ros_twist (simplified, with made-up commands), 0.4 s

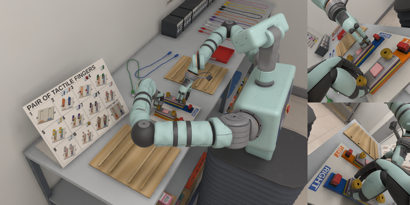R 384 -49 915, 0 -2 -100, 27 96 -2, 26, tips 12 20 104, 17 60 106, 3 59 105. L 471 58 916, 0 2 -100, 1 100 2, 25, tips 13 -20 105, 18 -58 105, 3 -59 105. Base. Camera 11 926 1847, 36 -64 -68, -87 -50 1

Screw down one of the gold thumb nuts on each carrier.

right_twist: {linear: {x: 0.004, y: -0.002, z: 0.002}, angular: {x: 0.02, y: -0.01, z: 1.88}}
right_gripper: {position: 0.026}
right_thumb: {thumb_x: 0.000, thumb_y: 0.000, thumb_z: 0.000}
right_index: {index_x: 0.000, index_y: -0.003, index_z: 0.000}
right_middle: {middle_x: 0.000, middle_y: 0.000, middle_z: 0.000}
left_twist: {linear: {x: 0.000, y: -0.004, z: -0.002}, angular: {x: 0.00, y: 0.00, z: 1.88}}
left_gripper: {position: 0.026}
left_thumb: {thumb_x: 0.000, thumb_y: 0.000, thumb_z: 0.000}
left_index: {index_x: 0.000, index_y: 0.000, index_z: 0.000}
left_middle: {middle_x: 0.000, middle_y: 0.000, middle_z: 0.000}
cmd_vel: {linear: {x: 0.000, y: 0.000}, angular: {z: 0.000}}
